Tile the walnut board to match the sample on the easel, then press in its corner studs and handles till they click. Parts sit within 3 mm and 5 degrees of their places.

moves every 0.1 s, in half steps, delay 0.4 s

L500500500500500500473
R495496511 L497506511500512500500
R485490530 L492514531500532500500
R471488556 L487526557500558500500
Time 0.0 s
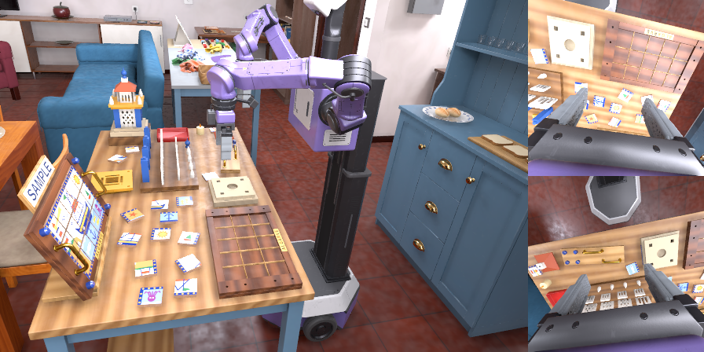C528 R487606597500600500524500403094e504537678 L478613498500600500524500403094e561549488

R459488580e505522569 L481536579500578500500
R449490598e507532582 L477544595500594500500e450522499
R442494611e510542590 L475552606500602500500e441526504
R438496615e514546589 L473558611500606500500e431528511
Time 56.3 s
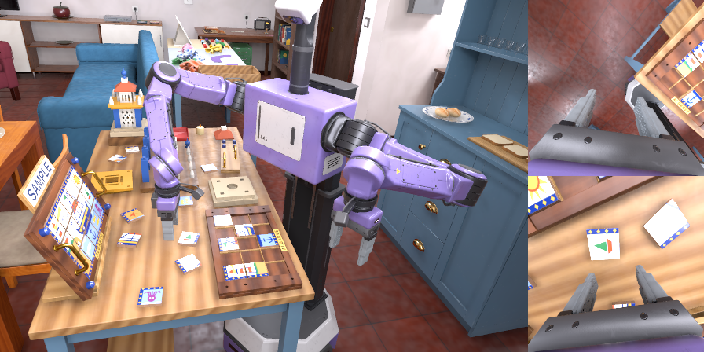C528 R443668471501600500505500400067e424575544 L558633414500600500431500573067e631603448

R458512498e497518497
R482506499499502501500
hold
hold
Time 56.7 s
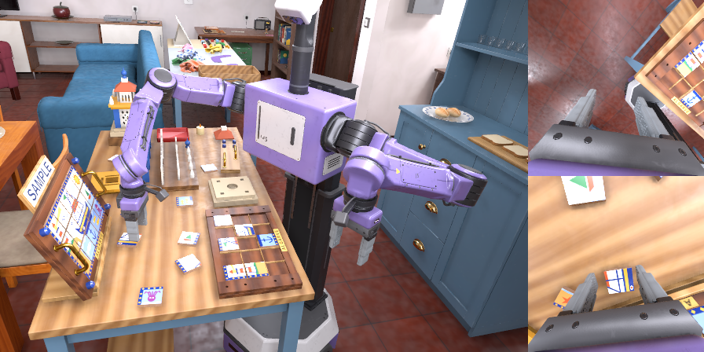C528 R417670470501600500498500400067e421581547 L558633414500600500431500573067e631603448

R500498500
hold
hold
hold
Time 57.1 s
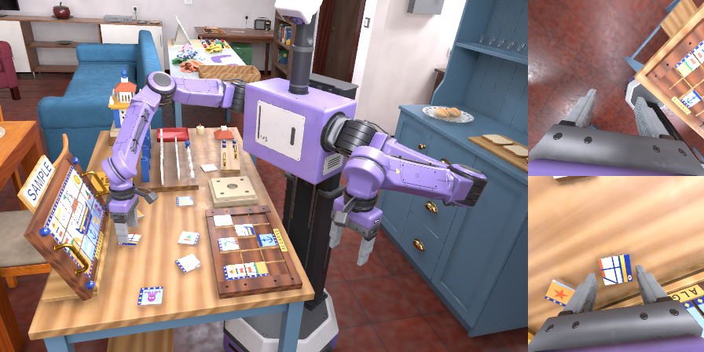C528 R411671470500600500496500400067e421583547 L558633414500600500431500573067e631602448

R500498500
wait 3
R501512499
R503522497501500501500
R504532499
R501530499
R501522501
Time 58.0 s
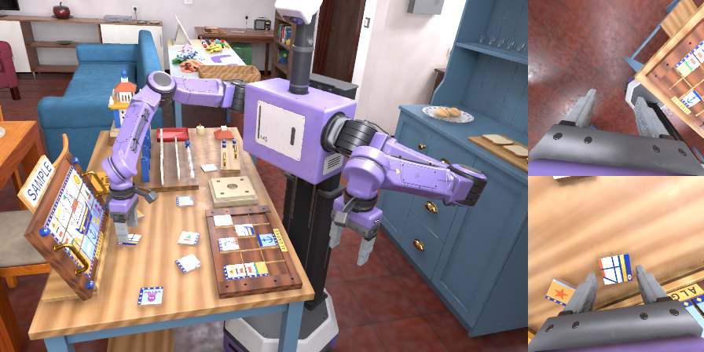C528 R411671470500600500496500400067e421583547 L558633414500600500431500573067e631602448

hold
hold
hold
hold
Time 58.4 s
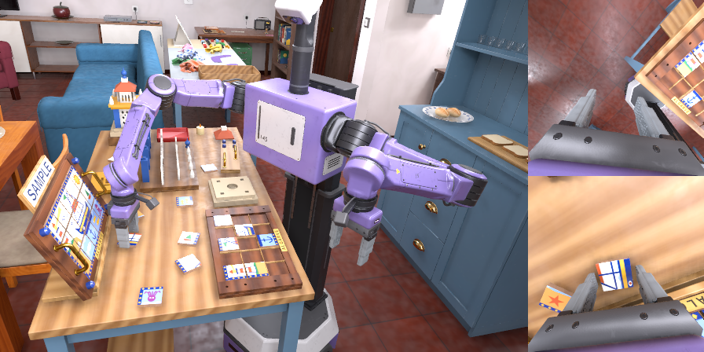C528 R412676470500600500496500400067e422585545 L558633414500600500431500573067e631602448

hold
R500500500500500500460
R500500500500500500460
R500500500500500500460
R500500500500500500490
R500492500500500500490
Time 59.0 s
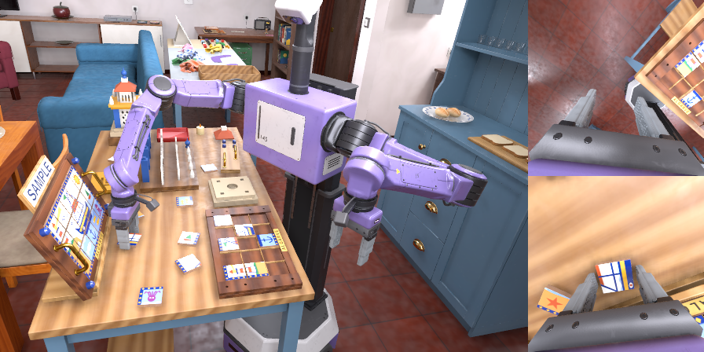C528 R412677470500600500496500400067e422585545 L558633414500600500431500573067e631602448

R500476500500500500490
R517460500500490500500
R547450501500472500500e497474514
R586450500500448500500
R623458500501426499500
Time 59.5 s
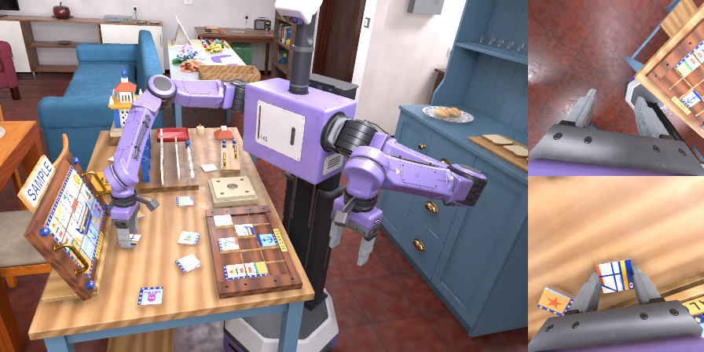C528 R412676470500600500496500400055e422585545 L558633414500600500431500573067e631602448

R648468499501412499500e510480490
R661480500501402499500e514488480
R663486499501398499500e517496471
R661490500501398499500e522502460
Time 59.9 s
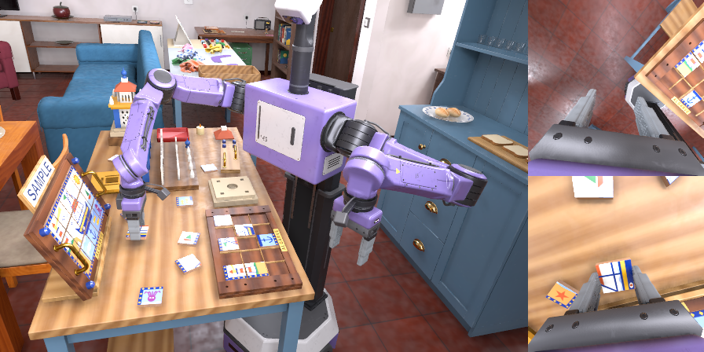C528 R421668470499600500516500401055e421581547 L558633414500600500431500573067e631602448

R663492502501398499500e529506450
R663496502500398500500e535510444
R664500500499400499500e544516434
R664502500500404497500e553516431
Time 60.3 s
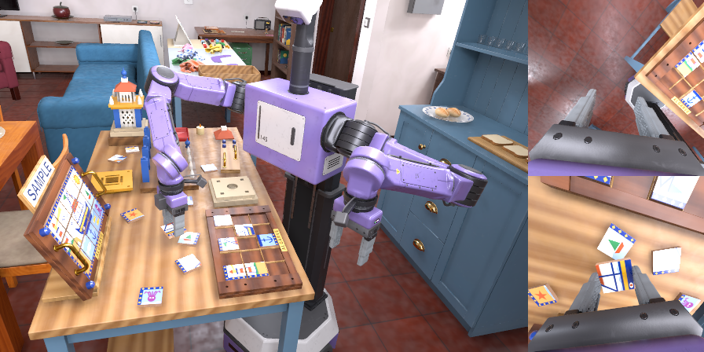C528 R449664470499600500569501427055e424578544 L558633414500600500431500573067e630603448

R653506501500416497500e558520431
R632512502501430499500e557522438
R593516501500452500500e540528456
R551520499499474499500e522524474
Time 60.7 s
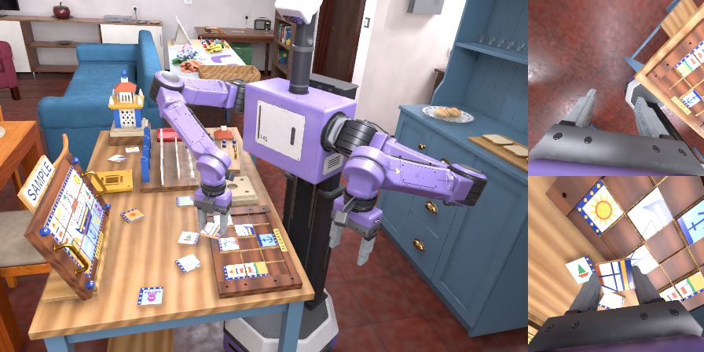C528 R477664470499600500598501481055e430579535 L558633414500600500431500573067e630602448

R517516500
R501512501
R499504501
hold
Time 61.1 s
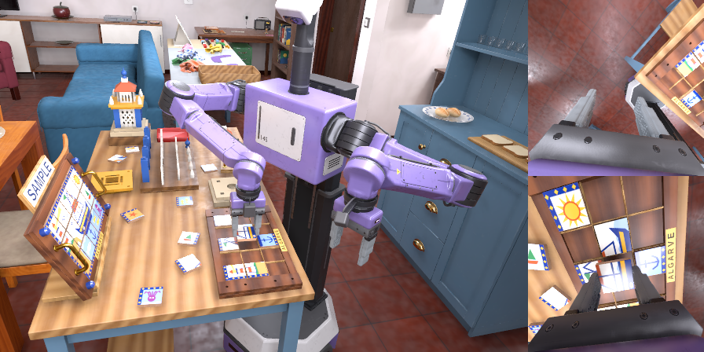C528 R499666470499600501598500521055e440583524 L558633414500600500431500573067e630603448

hold
R500508500
R500518500
R500526500
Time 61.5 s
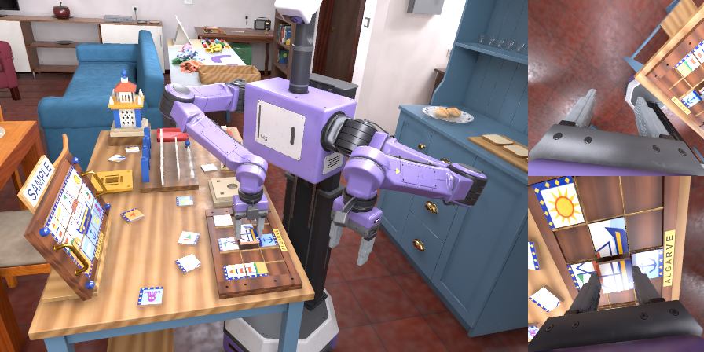C528 R500668470500600500597500523055e440585522 L558633414500600500431500573067e631602448

R500526500
R500518500
hold
hold
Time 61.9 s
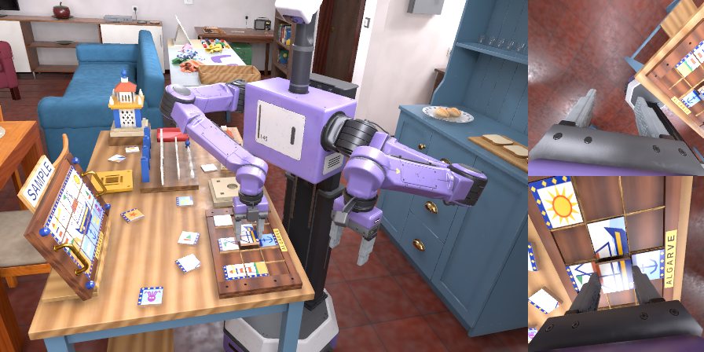C528 R500670470500600500597500523055e441585522 L558633414500600500431500573067e631602448

hold
hold
hold
R499500501501502501512
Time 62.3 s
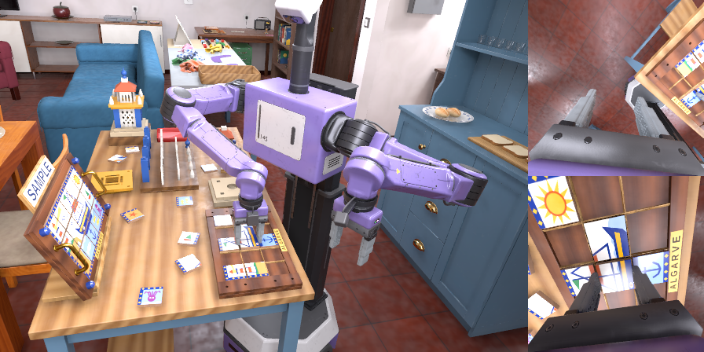C528 R500673470500600500597500523055e441587522 L558633414500600500431500573067e631602448

hold
hold
R500500500
hold
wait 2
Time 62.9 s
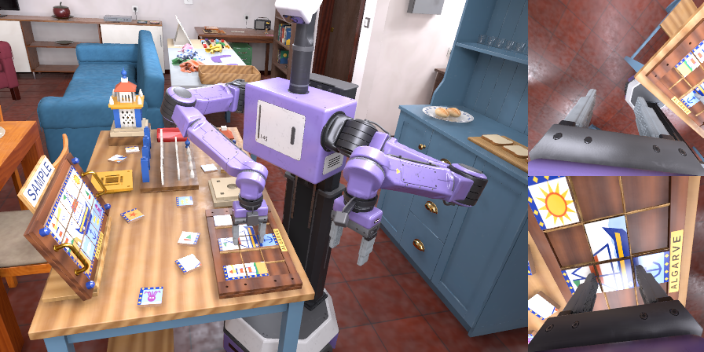C528 R500673470500600501598500522067e441587521 L558633414500600500431500573067e631602448

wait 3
R500486500
R496472501e492490509
R470464505499504499500
R439472508500510500500
R403480511500516500500
R379490513500520500500e440490565
R367498516500524500500e436498575
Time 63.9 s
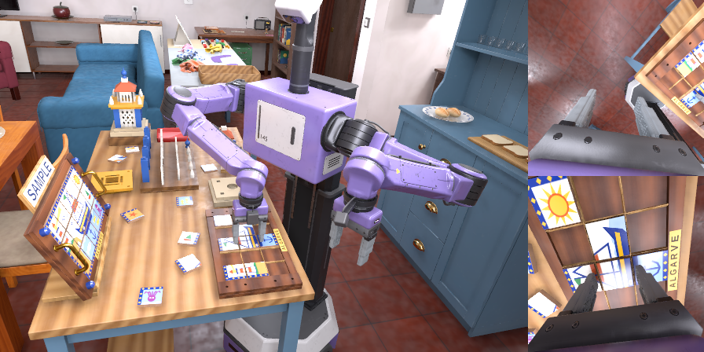C528 R500671470500600501598500522067e441586522 L558633414500600500431500573067e631602448

R366504515500524500500e442504574
R376508513501524501500e453508566
R388514512501522501500
R411522511501520501500
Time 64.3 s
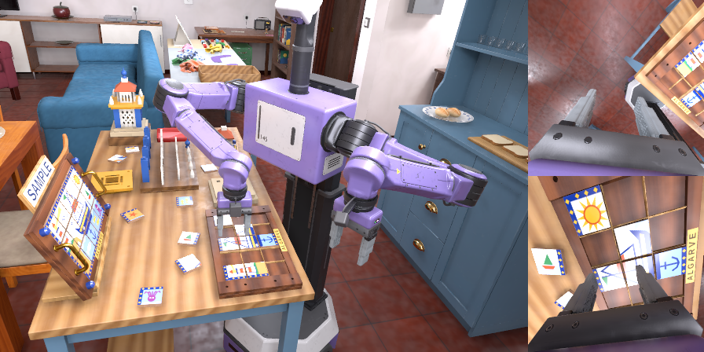C528 R486667472500600500599500514067e433583530 L558633414500600500431500573067e631602448

R436526508499516501500
R465520505
R484510502
hold
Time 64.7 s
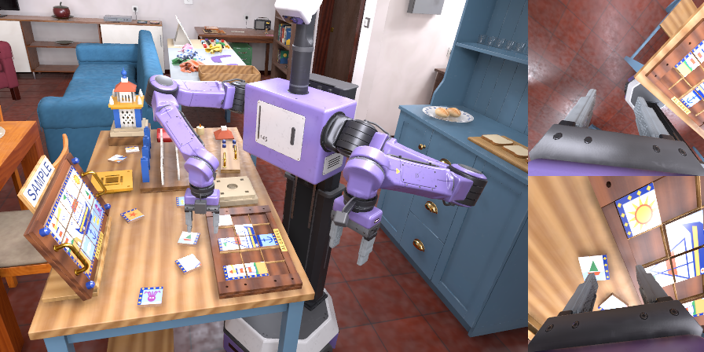C528 R464668474500600500600500500067e424584542 L558633414500600500431500573067e631602448

hold
hold
hold
R500510500
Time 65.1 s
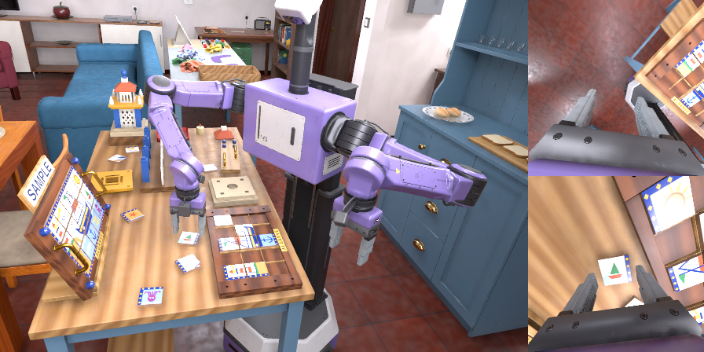C528 R455671475500600500600500493067e421586546 L558633414500600500431500573067e631602448

R500520500501502499500
R500530500
R500530500e501520493
R501522501e499518499
hold
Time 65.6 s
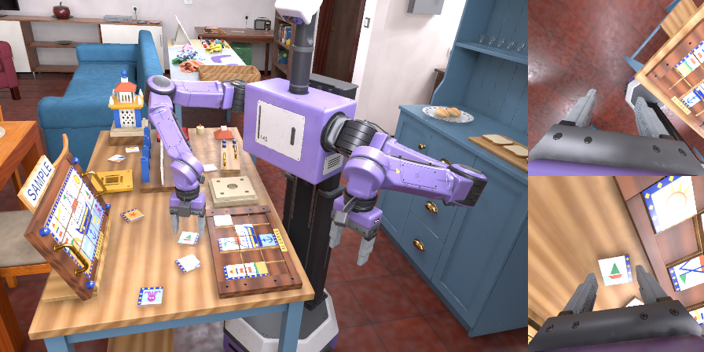C528 R455672475500600500600500493067e421586545 L558633414500600500431500573067e631602448

hold
hold
R500500500500500500460
R500500500500500500460
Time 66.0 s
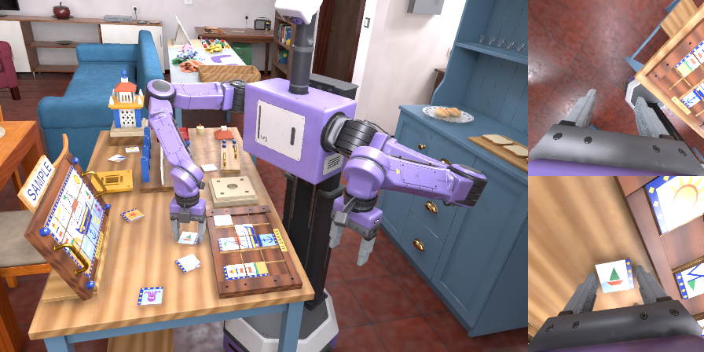C528 R455677475500600501600500492067e421589544 L558633414500600500431500573067e631602448

R500500500500500500460
R500500500500500500490
R500498500500500500490
R500484500500500500490
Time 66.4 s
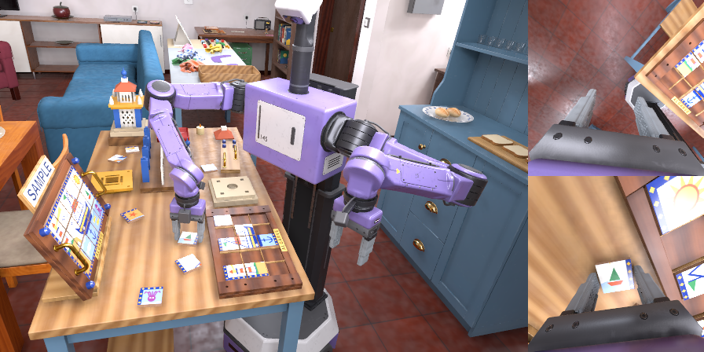C528 R455677475500600500600500492055e421589545 L558633414500600500431500573067e631602448

R501468501500496500500
R509456506500480500500
R521452512500458500500e496482513
R540456525500434500500e495490514
R556462535500418500500e496496510
R567472543500406500500e495498511
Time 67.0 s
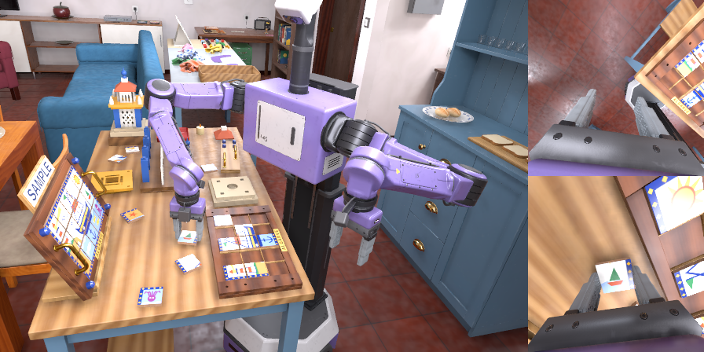C528 R455675475500600500600500492055e421588545 L558633414500600500431500573067e631602448

R571480547500400500500e497506506
R573486548500396500500e499510501
R573490548501394499500e500514497
R574494547503394500500e501514490
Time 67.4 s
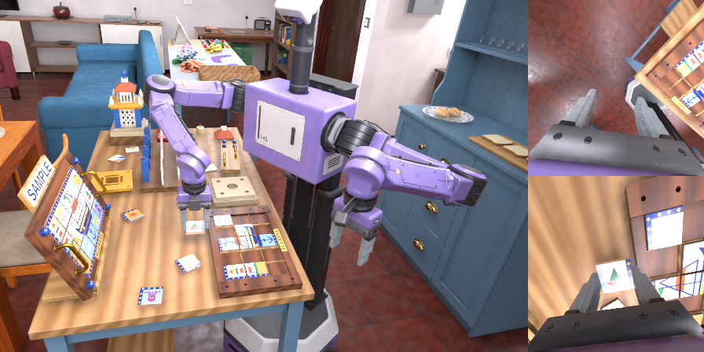C528 R461667479500600500597500526055e420585547 L558633414500600500431500573067e631602448

R574496547501396499500e504518484
R574500547500400500500e508518480
R573502546500408500500e508522477
R563510541500422500500e514528474
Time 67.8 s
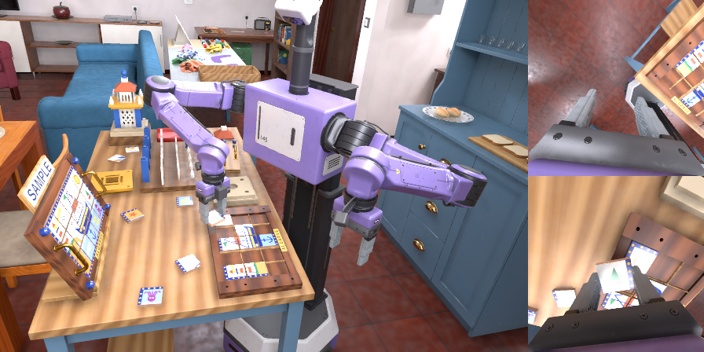C528 R473664487500600500563500578055e420586548 L558633414500600500431500573067e630603448

R551512533500438500500
R530520521500462500500
R516520510
R503514503
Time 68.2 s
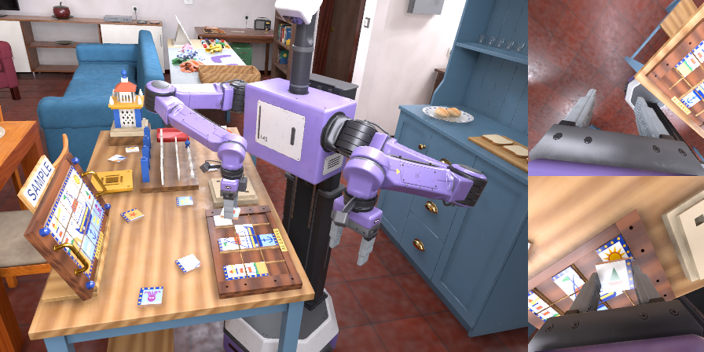C528 R486664495500600500506500600055e421590545 L558633414500600500431500573067e630603448

hold
hold
R500500500
hold
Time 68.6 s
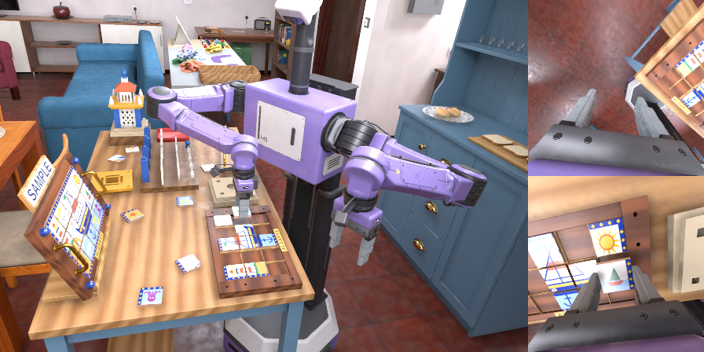C528 R493667500500600500477500597055e423593541 L558633414500600500431500573067e630603448

R500502500
R499510499
R499520499
R500526497
R500528500
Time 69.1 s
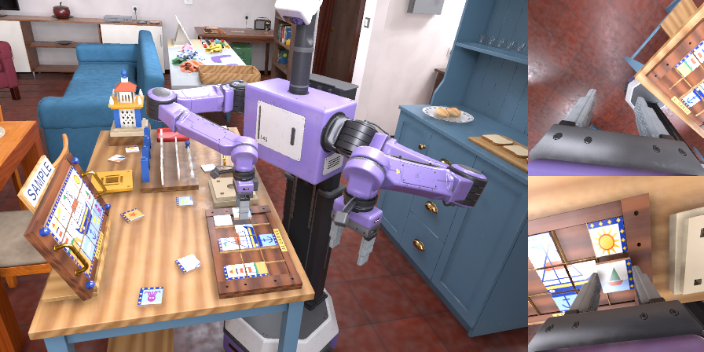C528 R493667500500600500477500597055e423594541 L558633414500600500431500573067e630603448

R500518500
hold
R500502500
hold
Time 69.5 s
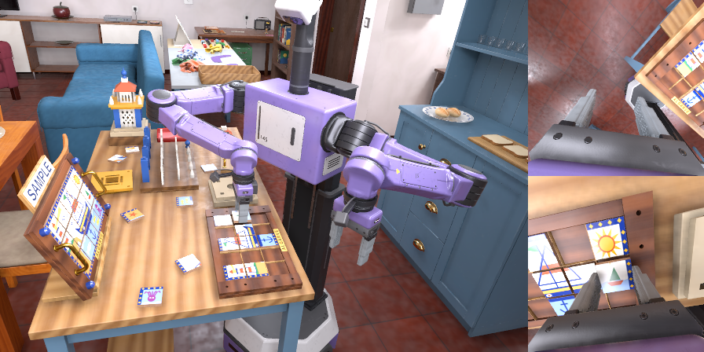C528 R493670500500600500478500597055e423595541 L558633414500600500431500573067e630603448

hold
R500500500500500500512
hold
hold
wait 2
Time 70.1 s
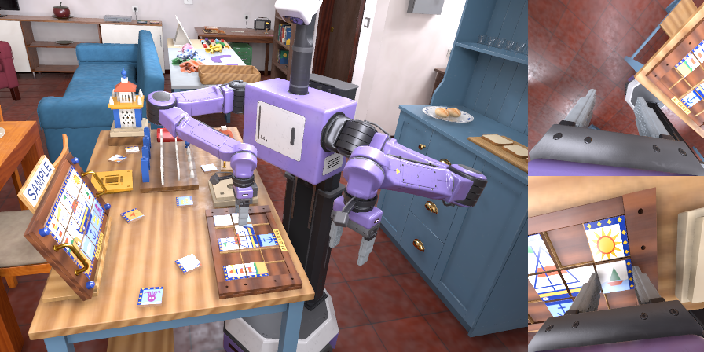C528 R493673499500600500478500597055e423597541 L558633414500600500431500573067e630603448

hold
R500472500e496490504
R496450501500502500500
R472444515500520500500
R442462531500540500500
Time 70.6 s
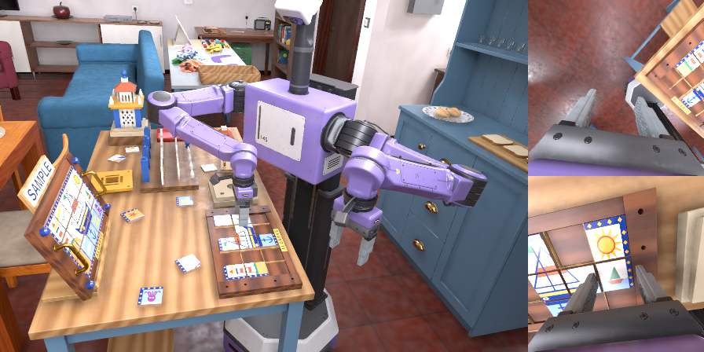C528 R493673499500600500478500597067e423597541 L558633414500600500431500573067e630603448

R412480548501564499500e454474608
R391492558501580499500e454484634
R378498563501594499500e461492655
R374502561500600500500e478494654
